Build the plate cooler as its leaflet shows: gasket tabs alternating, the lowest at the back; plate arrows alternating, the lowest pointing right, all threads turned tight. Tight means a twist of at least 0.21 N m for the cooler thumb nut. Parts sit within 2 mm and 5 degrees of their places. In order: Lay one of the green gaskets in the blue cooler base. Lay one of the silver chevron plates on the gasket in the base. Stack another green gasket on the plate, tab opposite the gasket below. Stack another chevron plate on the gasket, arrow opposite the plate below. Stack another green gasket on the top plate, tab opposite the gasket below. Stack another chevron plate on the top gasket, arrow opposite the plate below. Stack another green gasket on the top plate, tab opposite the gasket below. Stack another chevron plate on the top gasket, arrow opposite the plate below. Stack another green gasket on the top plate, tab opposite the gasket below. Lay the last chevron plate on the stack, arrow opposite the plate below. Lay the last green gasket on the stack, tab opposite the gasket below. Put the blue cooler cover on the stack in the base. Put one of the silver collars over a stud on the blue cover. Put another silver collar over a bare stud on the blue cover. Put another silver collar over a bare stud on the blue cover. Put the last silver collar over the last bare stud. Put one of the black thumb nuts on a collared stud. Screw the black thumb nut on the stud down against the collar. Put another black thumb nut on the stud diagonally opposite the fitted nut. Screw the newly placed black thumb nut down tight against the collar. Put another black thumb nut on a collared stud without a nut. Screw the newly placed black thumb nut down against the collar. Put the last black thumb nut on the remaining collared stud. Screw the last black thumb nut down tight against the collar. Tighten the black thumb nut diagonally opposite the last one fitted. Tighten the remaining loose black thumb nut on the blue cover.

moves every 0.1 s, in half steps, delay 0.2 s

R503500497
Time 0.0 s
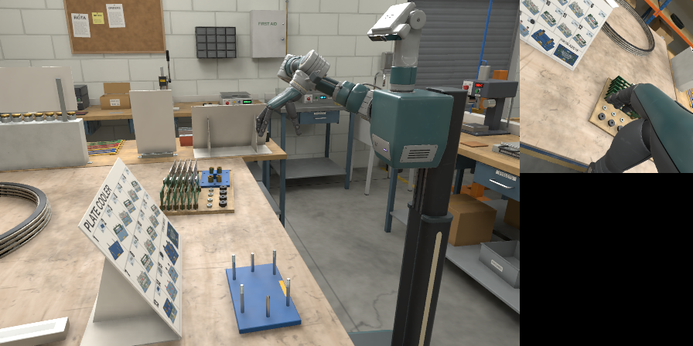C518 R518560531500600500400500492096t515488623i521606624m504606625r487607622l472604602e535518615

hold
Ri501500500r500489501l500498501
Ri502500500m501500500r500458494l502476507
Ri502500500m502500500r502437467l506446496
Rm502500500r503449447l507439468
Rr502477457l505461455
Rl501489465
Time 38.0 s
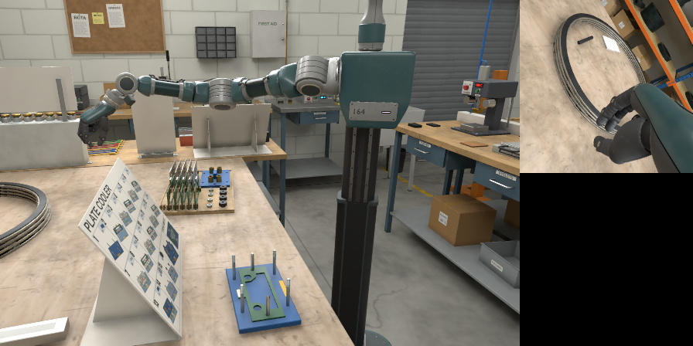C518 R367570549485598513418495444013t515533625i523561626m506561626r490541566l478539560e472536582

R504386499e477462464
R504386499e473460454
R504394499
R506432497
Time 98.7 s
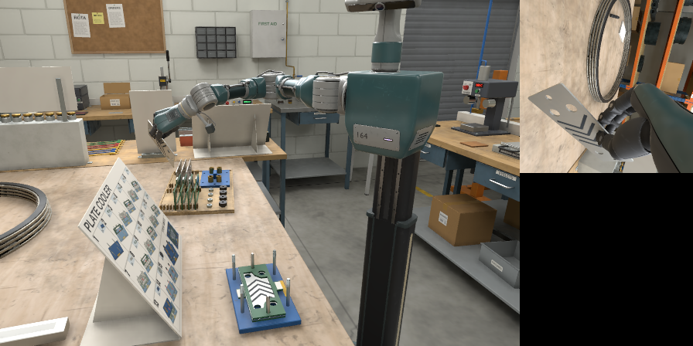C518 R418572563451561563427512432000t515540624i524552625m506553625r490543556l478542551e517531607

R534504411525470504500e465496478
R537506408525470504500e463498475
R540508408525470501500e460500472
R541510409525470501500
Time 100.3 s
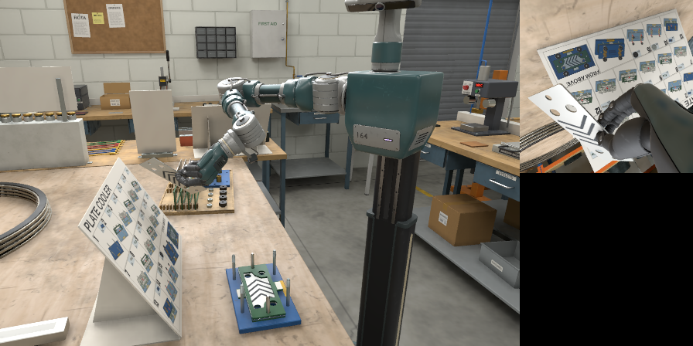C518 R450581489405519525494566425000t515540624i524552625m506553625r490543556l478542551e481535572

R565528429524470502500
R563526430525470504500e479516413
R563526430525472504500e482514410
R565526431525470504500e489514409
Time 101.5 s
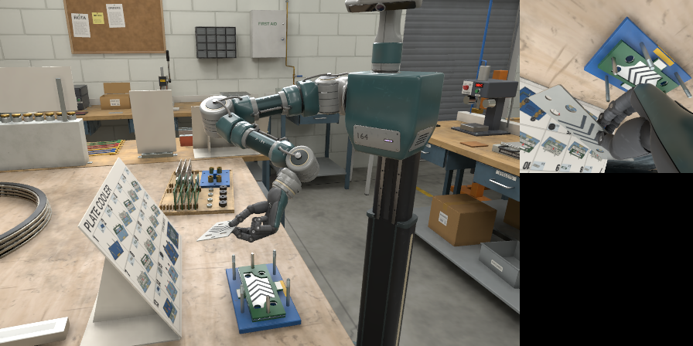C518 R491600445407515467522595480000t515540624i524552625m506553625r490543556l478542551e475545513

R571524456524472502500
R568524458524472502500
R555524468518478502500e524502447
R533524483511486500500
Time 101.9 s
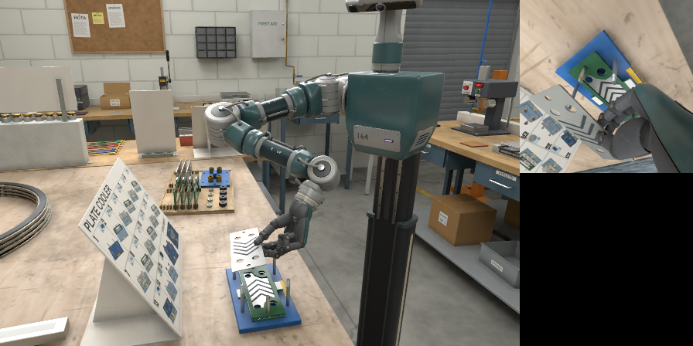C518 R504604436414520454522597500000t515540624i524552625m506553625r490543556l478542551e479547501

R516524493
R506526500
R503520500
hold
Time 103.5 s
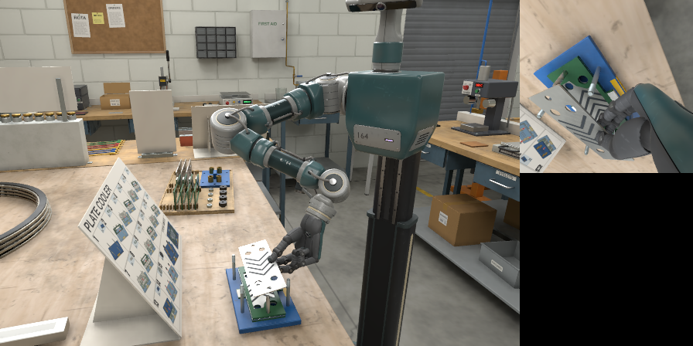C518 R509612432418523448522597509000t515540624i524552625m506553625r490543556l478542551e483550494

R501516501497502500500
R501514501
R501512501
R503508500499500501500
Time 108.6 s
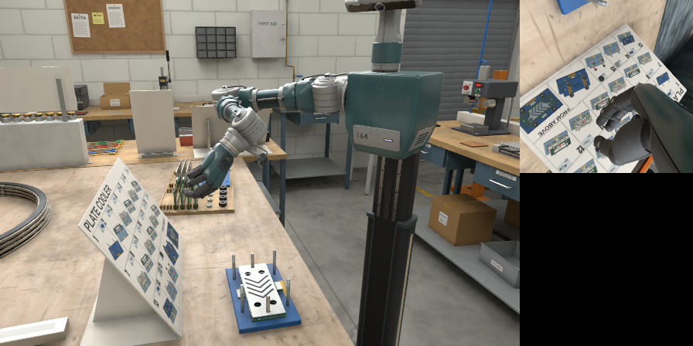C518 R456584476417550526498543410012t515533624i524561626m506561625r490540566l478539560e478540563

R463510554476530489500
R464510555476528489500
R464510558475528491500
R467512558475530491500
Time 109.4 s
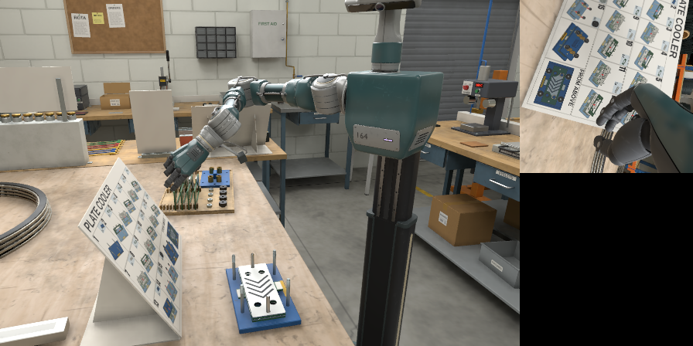C518 R441590500440572535462513408012t515533624i524561626m506561625r490540566l478539560e490534585

R475514564476530489500
R475516564476530489500
R478516564476528489500
R481516564476528489500e532486528
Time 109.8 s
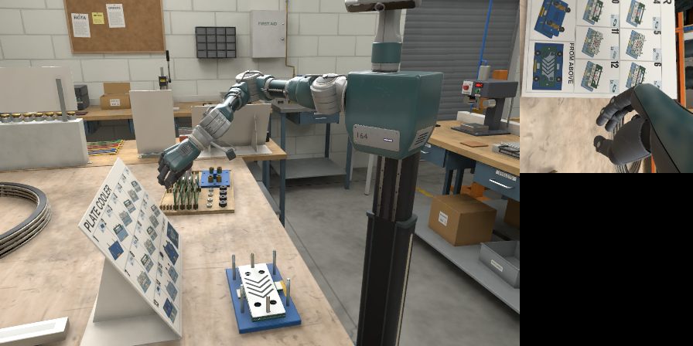C518 R435594513454582533444502417012t515533624i524561626m506561625r490540566l478539560e496530592

R481514567476530489500e533492529
R482514566476530489500e530492524
R484514567476530489500
R486516567476528489500
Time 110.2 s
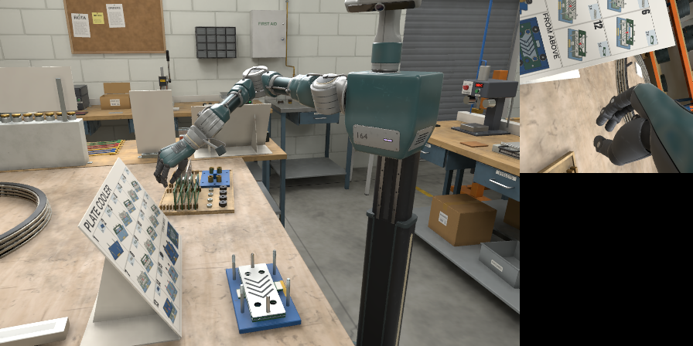C518 R431598527467591526428494431012t515533624i524561626m506561625r490540566l478539560e503527598

R488514569476528489500
R491514569476530489500
R493512569476530489500
R495512568476530489500
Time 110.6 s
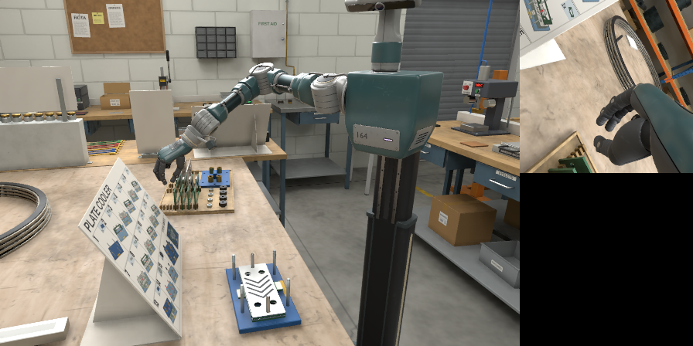C518 R428602540479596516415489449012t515533624i524561626m506561625r490540566l478539560e509524602

R498512568476530489500
R499510569478528491500
R502508569478528491500
R503508568476530489500
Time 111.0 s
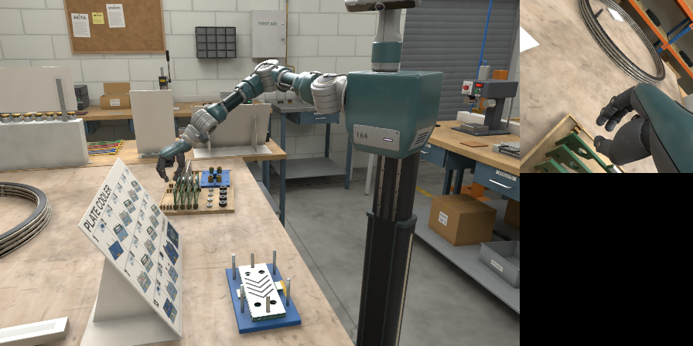C518 R427605554489599502405490471012t515533624i524561626m506561625r490540566l478539560e514521605

R504506562478528491500
R503504541486518494500
hold
R503500497
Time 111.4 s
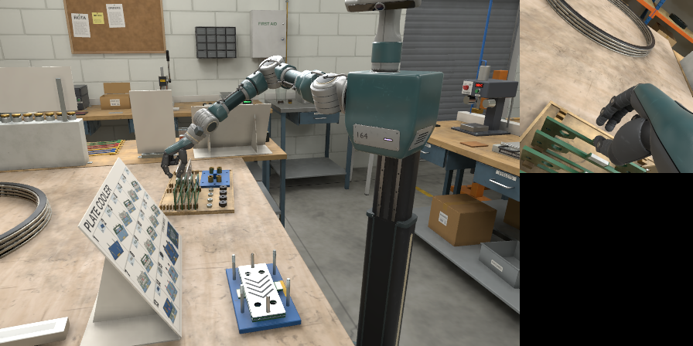C518 R427606568495599487400494493012t515533624i524561626m506561625r490540566l478539560e518518607

hold
hold
hold
R504500496
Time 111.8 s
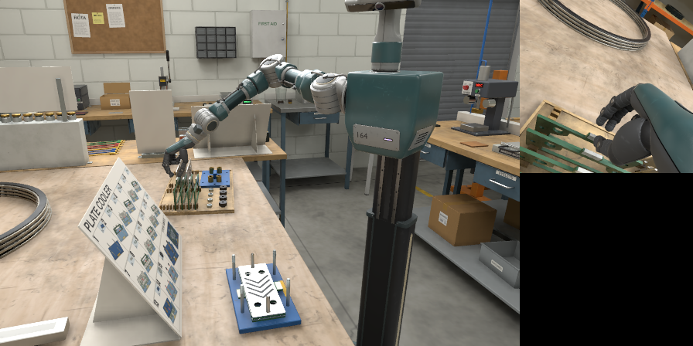C518 R427607570495599485400495496012t515533624i524561626m506561625r490540566l478539560e519518607

R503502494
hold
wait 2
R506498500
R506500503499500501500
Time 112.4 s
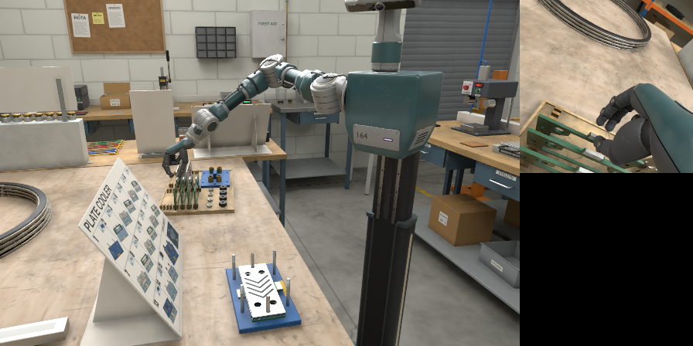C518 R427607570495599485400495496012t515533624i524561626m506561625r490540566l478539560e519518607

R504510502
R503520500
R503522497
R503518497
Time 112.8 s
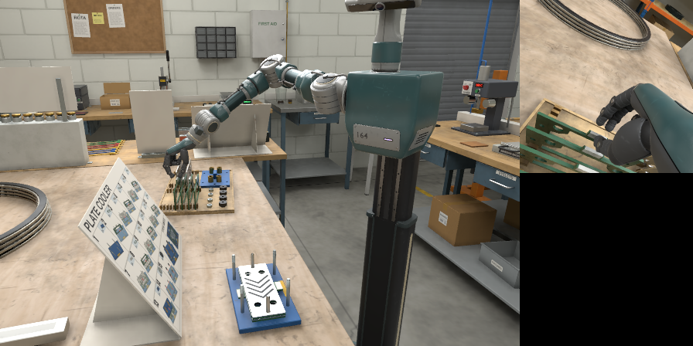C518 R428608570495599485400494496012t515533624i524561626m506561625r490540566l478539560e519518607

hold
hold
hold
Rt500503501i500494500m500496501
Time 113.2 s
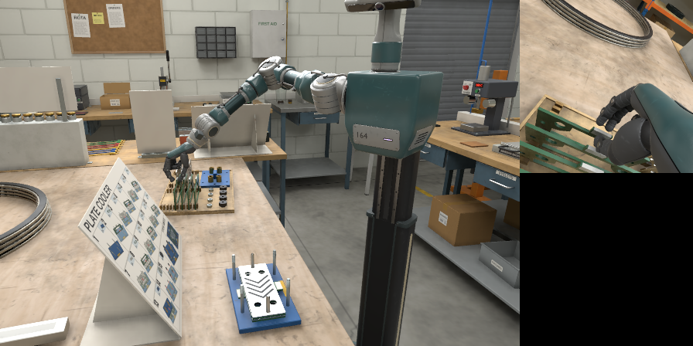C518 R428611570495599485400494496012t515533624i524561626m506561625r490540566l478539560e518520607

Rm500496501
Rt500504500i500494500m500495500
Rt500506499i500494499m500494499
Rt500506500i500495500m500494500
Rt500501500i500498500m500499500
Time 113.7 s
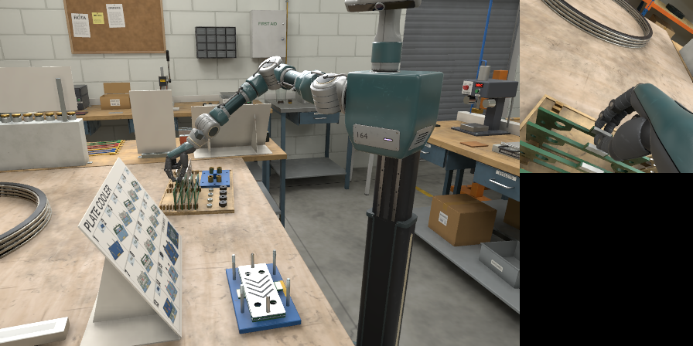C518 R428611570495599485400494496004t515537625i524555626m506556626r490540566l478539560e518519607

Rt500507497i498496498m500498498r500500499l501500499
R503502497t501514494i498494497m500495496r500500497l501500497
Rt502518493i498492496m499493496
Rt502516494r500500497l501500497
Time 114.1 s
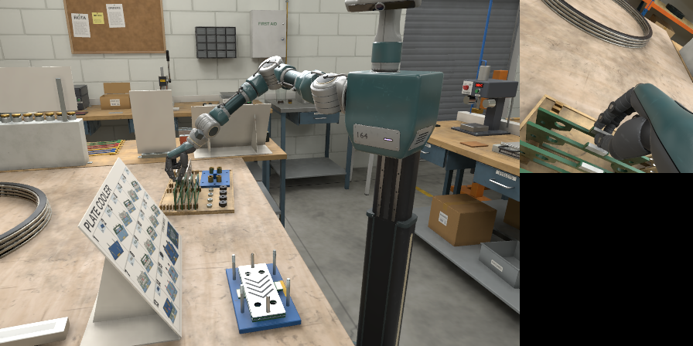C518 R428611570495599485400494496000t515538624i524553626m506554625r490540565l479539559e518519607

R506500497t502516494i498491496m499492496r500500497l501501497
R509500497
R510490499r500500497l500500498
R507476499i497492497m500493497r500501497l500500498e508494503
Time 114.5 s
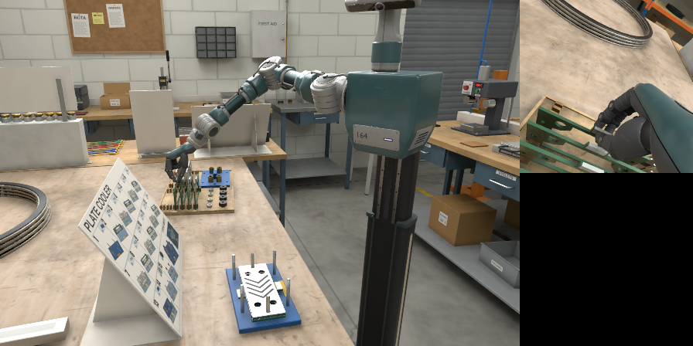C518 R428611570495599485400494496000t515539624i524552625m506553625r490540561l479539555e518520607

R504454499e515486505
R503434497
R504416499r500501498l500501498
R503406497
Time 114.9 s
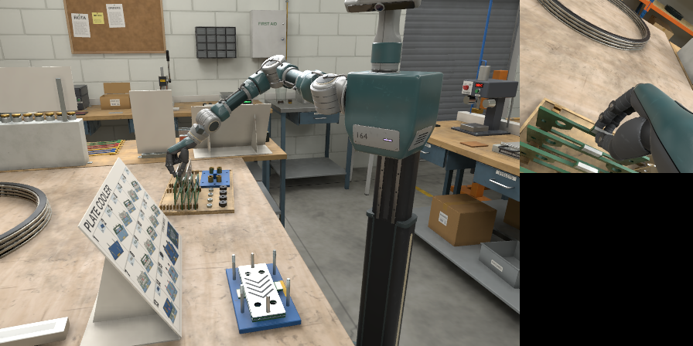C518 R428605571495599485400494496000t515539624i523553625m506553625r490541558l479540553e520518608

R504422496
R504460496r499501499l500501499
hold
R500500497
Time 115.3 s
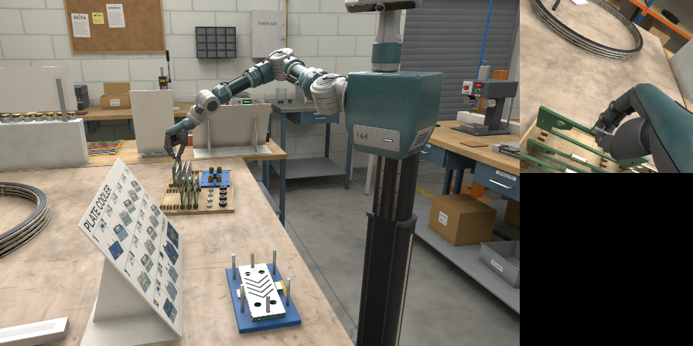C518 R429589571495599485400494496000t515539624i523553625m507553625r490542557l478541551e526512609

hold
R502492496
R503478489501500499500
R504468472502500493500
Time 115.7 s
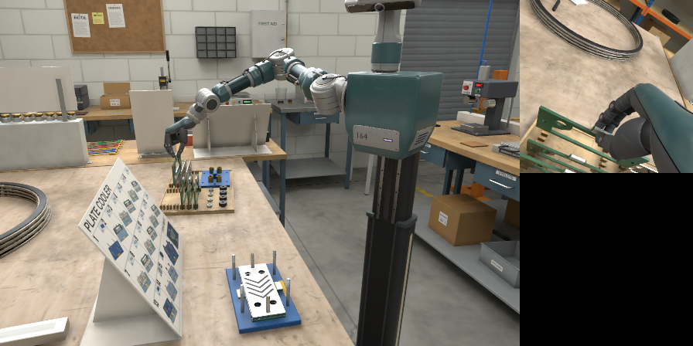C518 R429588571495599485400494496000t515539624i523553625m507553625r490542556l478541551e526512609

R505470441502498484500
R504480411502496476500
R508488394504496472500
R511494389504498469500
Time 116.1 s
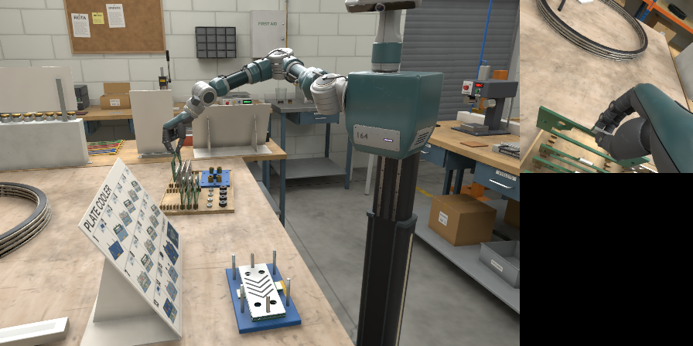C518 R429583563502599486400501495000t515539624i523553625m507553625r490542556l478541551e525511608

R516498389504498469500
R519502389504498469500
R523506390504496472500
R526508393504496472500
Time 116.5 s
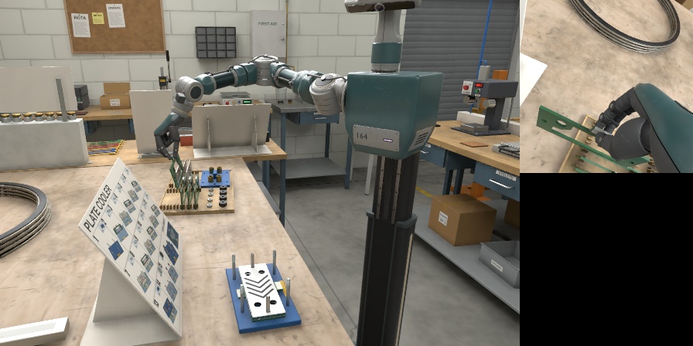C518 R432582540524597489403523494000t515539624i523553625m507553625r490542556l478541551e510517602

R530510395504498472500
R532512394504498472500
R536514395502498473500e439556423
R537516397502498473500e445546418
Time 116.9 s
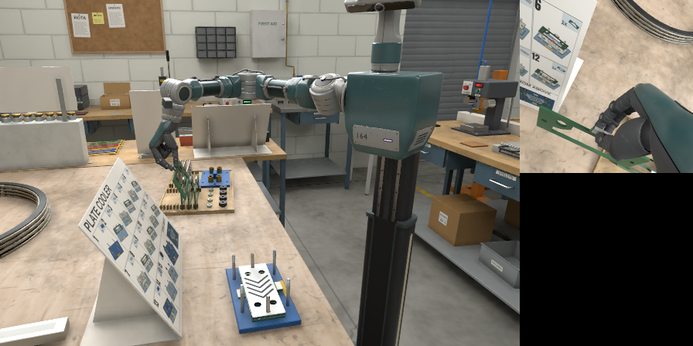C518 R437584518543590492410542494000t515539624i523553625m507553625r490542556l478541551e494529590

R539518398502496473500
R542520398504496472500
R544520401504498472500
R546522402504498475500
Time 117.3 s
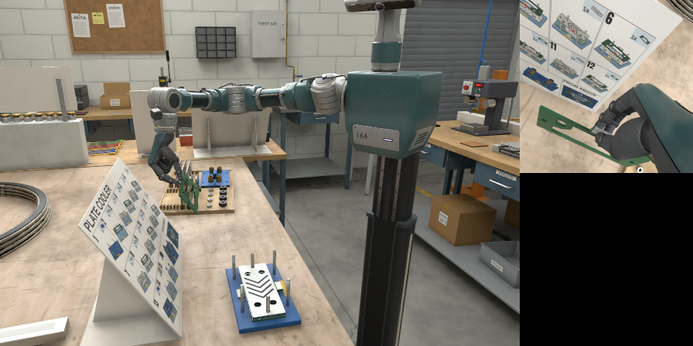C518 R445587497559580495420559493000t515539624i523553625m507553625r490542556l478541551e483540573

R547524404504498475500
R550524404502498473500
R553526404502498473500e486526406
R554526406502498473500
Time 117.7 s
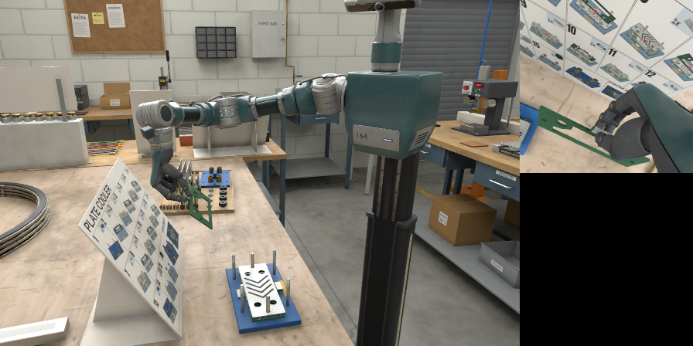C518 R454592476574567498433574494000t515539624i523553625m507553625r490542556l478541551e476548554

R557526408502498473500
R558528410502498473500
R559528411502498473500
R564528413504498472500
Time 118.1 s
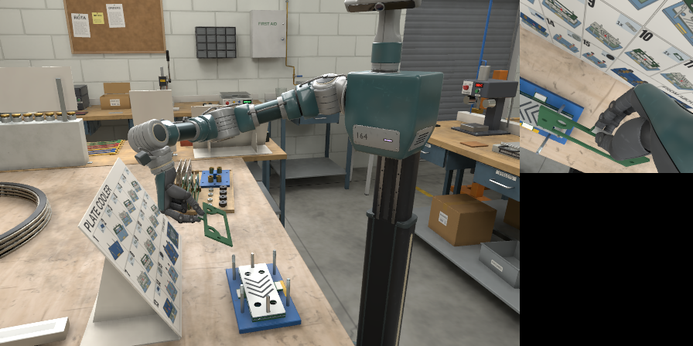C518 R466597457586552500448585495000t515539624i523553625m507553625r490542556l478541551e475554535

R566528416504498472500
R569528419504498472500
R569526424504498472500
R560526438502498476500
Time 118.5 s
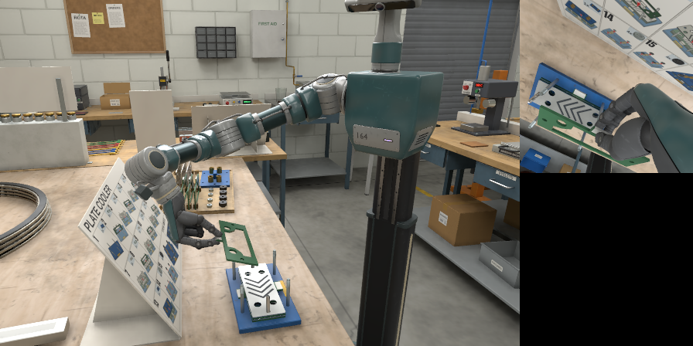C518 R478602439594533503467594496000t515539624i523553625m507553625r490542556l478541551e478560516

R537528463500498486500
R519524485500500494500
hold
hold
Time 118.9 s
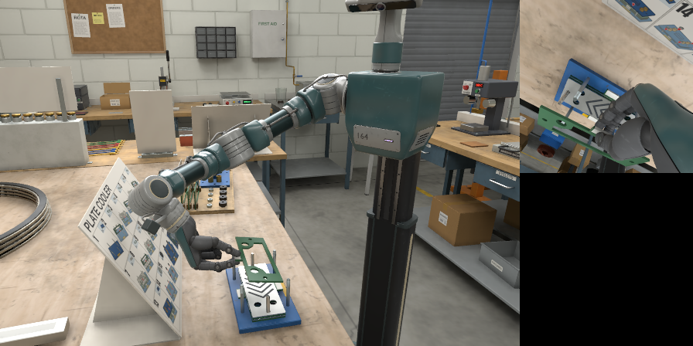C518 R488607428598519505481598498000t515539624i523553625m507553625r490542556l478541551e485564500

R503498500500500500500
hold
hold
R504512502
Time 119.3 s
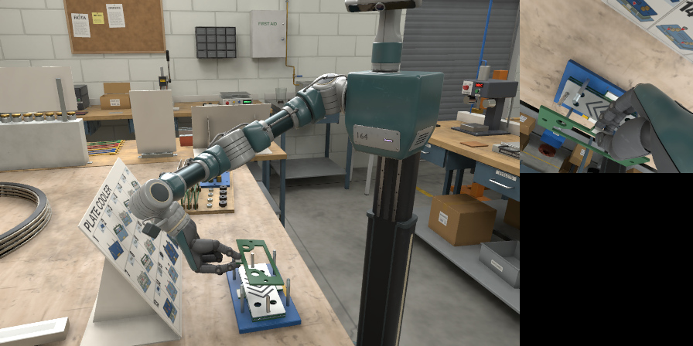C518 R488608428598519504481598498000t515539624i523553625m507553625r490542556l478541551e486565499

R505524506503500500500
R507530507504498499500
R507526504
R506518503501498499500
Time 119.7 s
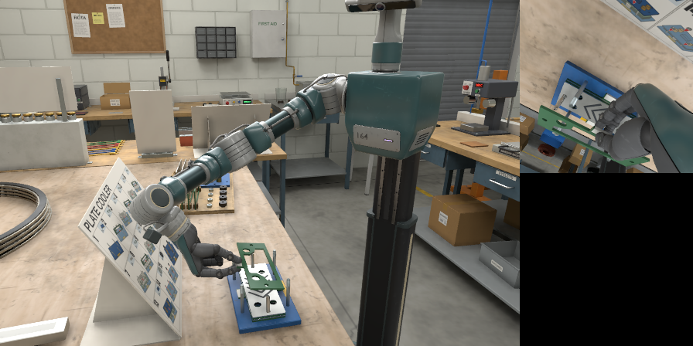C518 R489612428598518505482598499000t515539624i523553625m507553625r490542556l478541551e486566499

hold
hold
hold
hold
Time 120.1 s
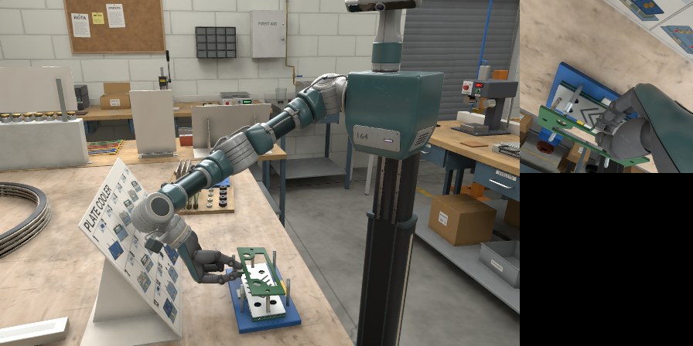C518 R489615429598517506483599500000t515539624i523553625m507553625r490542556l478541551e488567497

hold
R503496503i499493497m499492496
R504496504
hold
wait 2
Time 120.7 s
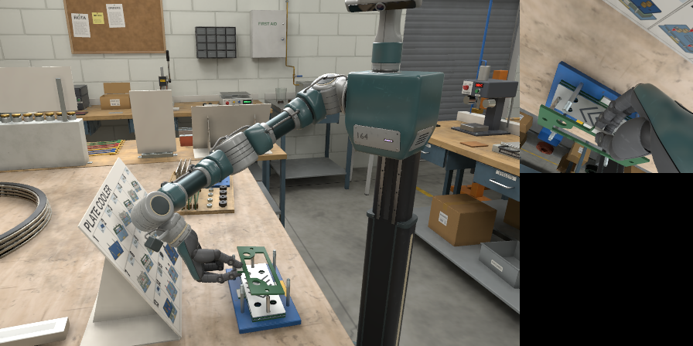C518 R489615429598517506483598500000t515539624i524553625m506553625r490542556l478541551e487567498

R506500497500500503500
R507500496497500506500
R507504499e496494501
R504506502500500503500e497494497
R501508501
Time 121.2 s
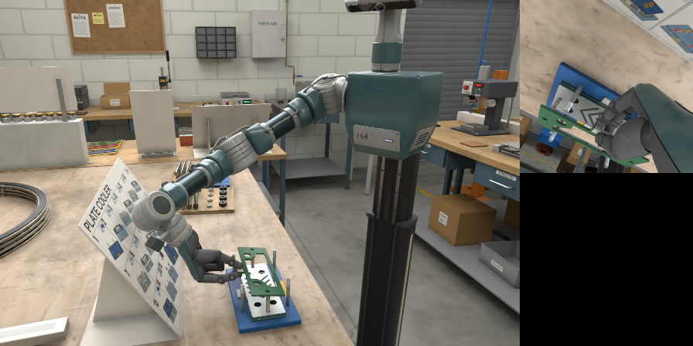C518 R489615428598519506481598499000t515539624i524553625m506553625r490542556l478541551e487567498

R503506500
R504506502
R504506502500500503500
R504510502
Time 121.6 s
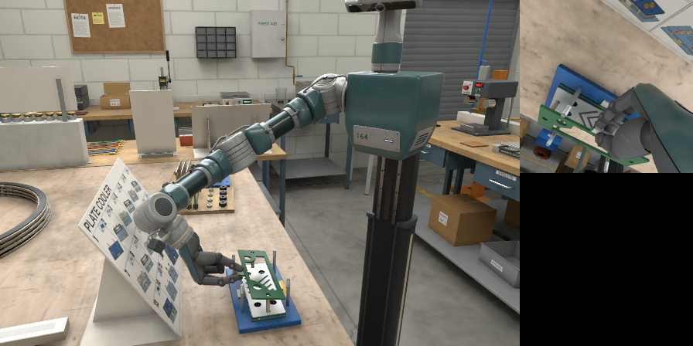C518 R489617429598520506480598499000t515539624i524553625m506553625r490542556l478541551e487567498

R504512502498500504500
R504516502498500504500
R504516502
R504516502500500503500
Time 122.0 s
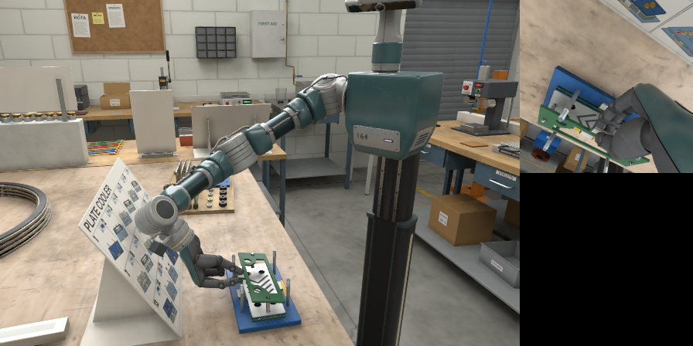C518 R489619429597522506478598498000t515539624i524553625m506553625r490542556l478541551e487567499

R503514500498500504500
hold
hold
hold
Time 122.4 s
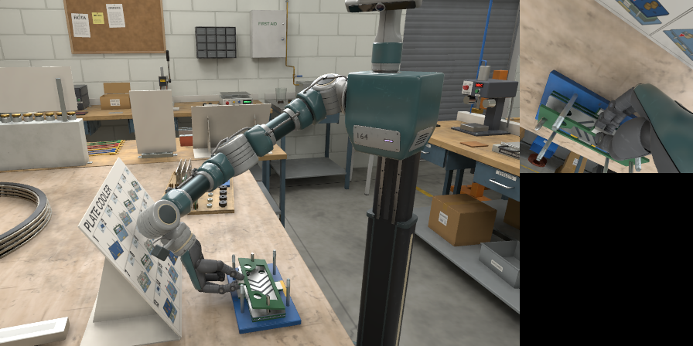C518 R489622429597524506476597498000t515539624i524553625m506553625r490542556l478541551e488568499

Rt501508497i499496499m500496498
R501496501t499500500i500499500m500499500
R493492498500500506500t500499500i500501500m500501500
R483490497498500513500t500499500i500502500m500502500
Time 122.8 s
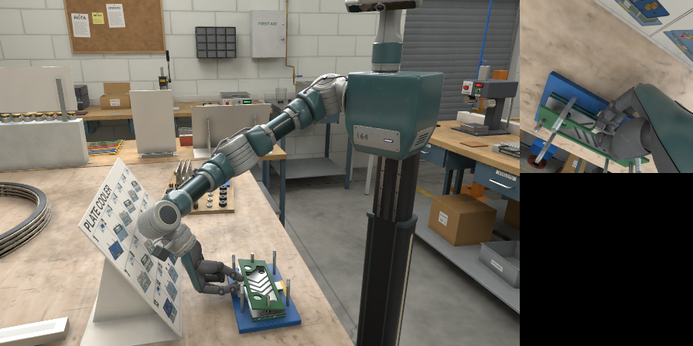C518 R489623429597525506475597497000t515539624i524553625m506553625r490542556l478541551e488569499

R472486493496500523500t500499500i500503500m500502500
R469478493493500528500t500498500i500503500m500503500
R478444494492500527500t500496500i500506500m500505500r500500503l500500502
R487412498495500521500t500497500m500505500r500499504l500499503
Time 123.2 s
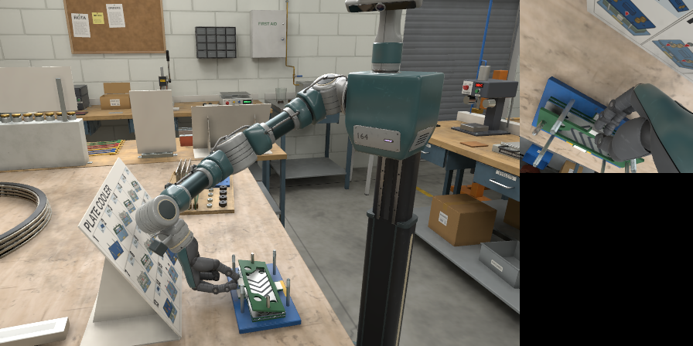C518 R486622428594533506467594496003t515537624i524555626m506555625r490542556l478541551e486566500

R497392500r501497504l501498506
R500388500500500506500r500499505l500499503e480450505
R503386500r500499505l500500502e483450499
R504384502500498500500r500500504l500500502e486450497
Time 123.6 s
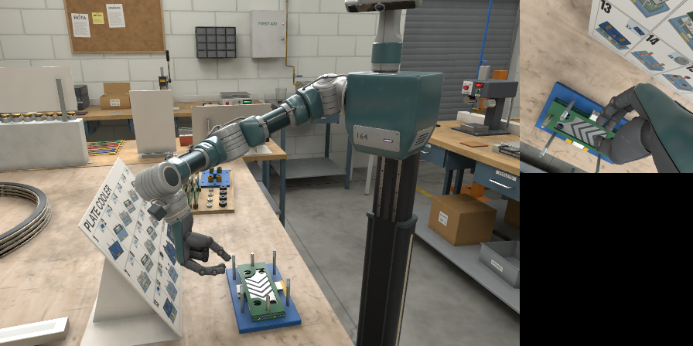C518 R481607427588547504454588493012t515533624i524561626m506560625r490541560l478540554e481560505

R504384502e489448491
R504382502r500500502e488430493
R506384500r500500501l501500502e488414493
R506392500e493420496
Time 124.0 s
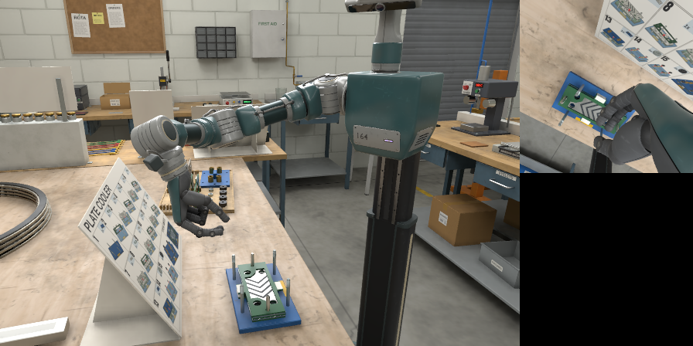C518 R481583427588548504453588493013t515533624i524561626m506561625r490540565l478540557e478549505

R503432500e497448491
R503474500l500499501
R503498500
hold
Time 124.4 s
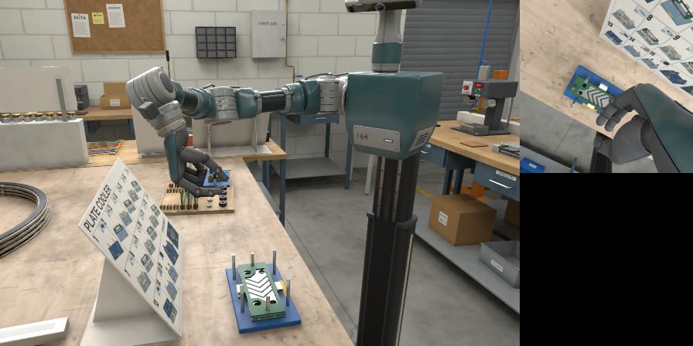C518 R481563427588548504453588493013t515533624i524561626m506561625r490540566l479540559e476534505

hold
hold
hold
R506500500
hold
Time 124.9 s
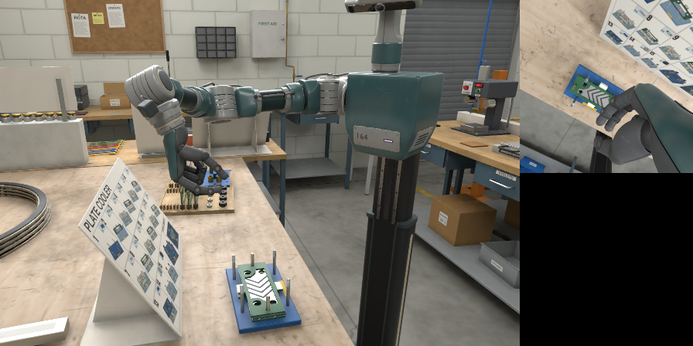C518 R481563427588547504453588493013t515533624i524561626m506561625r490540566l478539560e476534505

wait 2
R499498501499500501500
R480494508496502504500
R447482522490504512500e491482522
R405468542484506521500
R366454565478508529500
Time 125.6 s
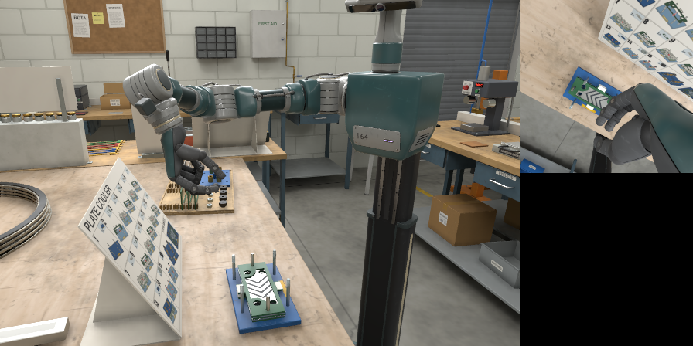C518 R478562428587549503451587491013t515533624i524561626m506561625r490540566l479539560e476534505

R337442592473510536500e485440583
R319430626473510544500e491428607
R312420659474510552500e498438615
R320420688478512553500e509456621
